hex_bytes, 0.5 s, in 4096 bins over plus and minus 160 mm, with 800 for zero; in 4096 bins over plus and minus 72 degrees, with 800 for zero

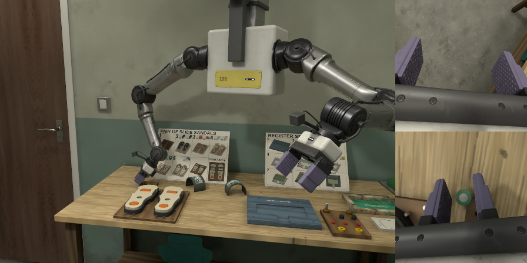R -303 538 1465, -62 78 -7, -11 0 99, 32. L 223 221 640, -62 77 -14, -21 0 98, 94. Base. Camera 576, 0 19 98, 100 -1 0

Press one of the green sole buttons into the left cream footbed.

82D8047C1800800800DEF800800800800800800000800800800
